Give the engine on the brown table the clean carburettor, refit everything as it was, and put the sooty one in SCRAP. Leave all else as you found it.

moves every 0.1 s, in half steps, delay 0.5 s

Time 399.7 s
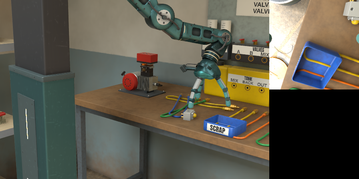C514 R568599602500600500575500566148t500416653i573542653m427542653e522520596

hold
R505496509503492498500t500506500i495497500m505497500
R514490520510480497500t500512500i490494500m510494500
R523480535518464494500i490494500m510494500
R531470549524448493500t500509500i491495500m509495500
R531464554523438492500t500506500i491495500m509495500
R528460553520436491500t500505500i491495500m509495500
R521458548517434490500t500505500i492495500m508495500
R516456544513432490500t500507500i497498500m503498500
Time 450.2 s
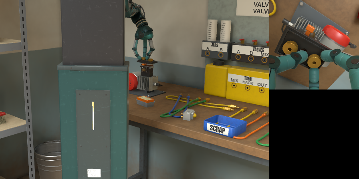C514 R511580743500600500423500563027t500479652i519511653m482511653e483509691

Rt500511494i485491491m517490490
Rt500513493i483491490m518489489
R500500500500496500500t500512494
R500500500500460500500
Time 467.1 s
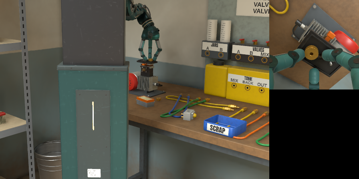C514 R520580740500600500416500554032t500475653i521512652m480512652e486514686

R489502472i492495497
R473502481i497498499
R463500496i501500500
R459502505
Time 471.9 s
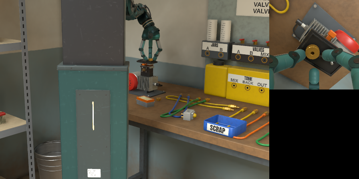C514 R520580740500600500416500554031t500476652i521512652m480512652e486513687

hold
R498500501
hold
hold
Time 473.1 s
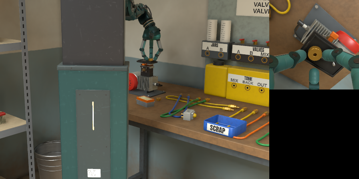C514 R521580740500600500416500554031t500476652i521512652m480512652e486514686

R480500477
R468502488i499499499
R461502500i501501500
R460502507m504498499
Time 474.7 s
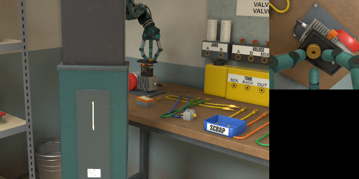C514 R520580740500600500416500554032t500475653i520512652m480512653e486513687

R476502479i496498499
R464500493i499500500
R458502503i501501500
R462502510m505497498
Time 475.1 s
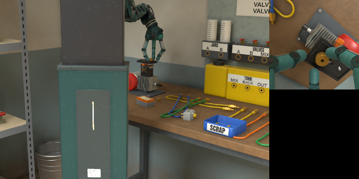C514 R524580735500600500416500554035t500476653i525515654m479512653e488517683

R474500519m507496498
R492498530
R506500534m501500500
R515500535
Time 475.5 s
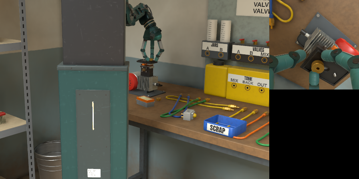C514 R520580732500600501416500554035t500476652i520511652m474515654e485522678

R524500530t500506498
R529500518t500508498
R531500498
R528498481t500501500
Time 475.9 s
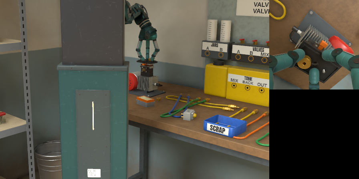C514 R516580735500600499416500554034t500472653i521512652m480512652e483520681

R522498469t500499500
R517500461
R506500462i492495498
R490502471i492495498
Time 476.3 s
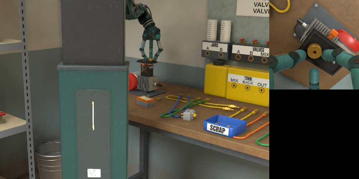C514 R521580740500600500416500554031t500477652i521512652m479512652e487513687

R474502483i497498499
R463500496i501500500
R459502505
R465502511
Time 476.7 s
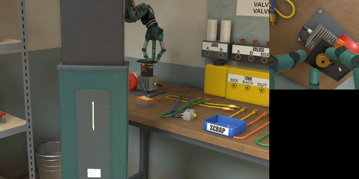C514 R524580734500600500416500554034t500476652i525514653m479512652e488517683

R488500511m506496498
R511498512
R523500512m501500500
R520500511500504500500
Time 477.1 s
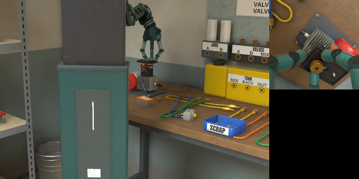C514 R520580732500600501416500554035t500476652i520512652m474515654e485522678

R510500506500522500500
R501502502500540500500
R500500500500532500500
hold
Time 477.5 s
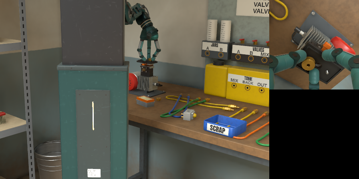C514 R518580734500600500416500554031t500476652i521512652m480512652e484520680

hold
hold
Rt500502500i498499500m502499500
Rt500504500i496498500m504497500
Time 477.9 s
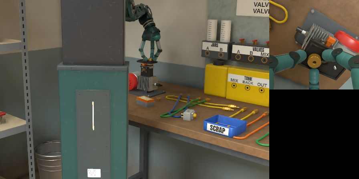C514 R520580736500600500427500568032t500476652i521512652m479512652e487515684

hold
Rt500504500i496498500m505497500
Rt500504500i496498500m505497500
Ri496498500
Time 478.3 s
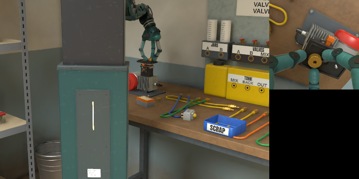C514 R521580735500600500428500570032t500476652i521512652m479512652e487514686

Rt500499501i500500499m505497500
Rt500503499i494497497m506497497
Rt500509496i488493494m512493493
Ri488493494
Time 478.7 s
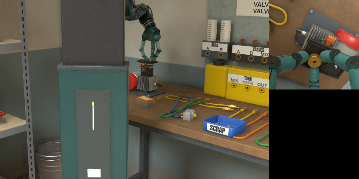C514 R520580735500600500428500570022t500481652i517510652m484509653e487514686

R499500498500494500500
R499500498500454500500m510494494
R499500498500412500500
R499500498500390500500t500509495i487492493m511493493
R499500498502386499500t500510495i486491492m513492492
R501500497502384499500t500512494i485491491m515491491
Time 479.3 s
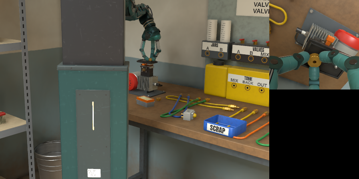C514 R520580736500600500428500570017t500483652i516509652m487508652e487514686

R501500497502384499500i485491492
R502500499500384500500i485491492
R503498498502392499500i485491492
R503494498503432501500
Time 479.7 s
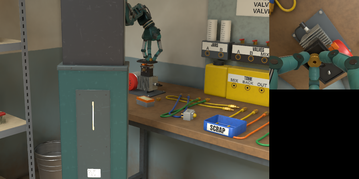C514 R520580736499600500403499525017t500483652i516509652m487508652e484523677

R504490500503474501500
R504490500
hold
hold
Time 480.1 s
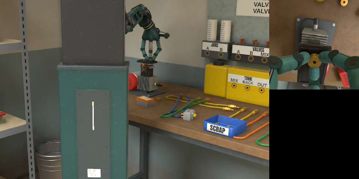C514 R520580736500600499417499445017t500483652i515509652m487507652e483532665

R504494500t500506497i492495496m508495496
R504498500502508499500t500501500i500500501m501500500
R503498501500546500500t500499500i501501500m499500500
R502500499498588501500t500498500i502501500m499501500
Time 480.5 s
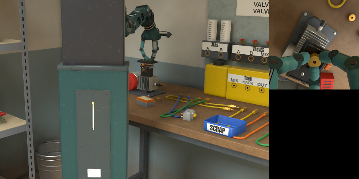C514 R520580735500600499437499422017t500483652i515509652m487508652e484534662

R501500502500612500500t500498499i502501499m499501499
R501500502500616500500
R501500502500616500500
R501500502499614498500t500501500
